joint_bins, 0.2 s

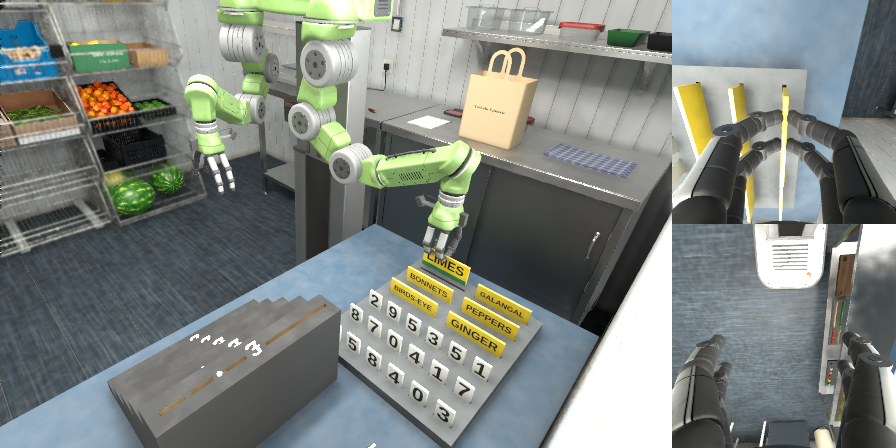R joints -32 -56 93 82 105 165 47, 314 -48 162, 0 0 -100, 0 100 0, 126, tips 18 -74 147, 18 74 147, -18 74 147, -18 -74 147. L joints 97 -20 66 68 62 -151 -34, 32 575 94, 0 0 -100, -100 -2 0, 1, tips 18 9 144, 18 -8 144, -18 -8 144, -18 8 144. Torso joints 771. Base. Camera 819 969 678, -61 -60 -52, -72 70 4

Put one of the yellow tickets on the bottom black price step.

128 128 128 128 128 128 128 255 128 128 128 128 128 128 128 128 128 128 128 128 123 122 143 122 136 119 135 0 128 128 128 128 128 128 128 128 128 128 128 128 128 128 128 128
